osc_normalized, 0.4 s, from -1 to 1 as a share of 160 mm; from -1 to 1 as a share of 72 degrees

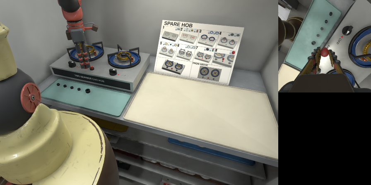R 532 139 952, -1 1 -100, 87 49 -1, 30. Base. Camera -120 -295 1381, 73 17 -66, 22 -98 -1

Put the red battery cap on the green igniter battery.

[0.149, -0.014, -0.002, -0.001, 0.001, 0.285, 0.69, 0.000, 0.000, 0.000]
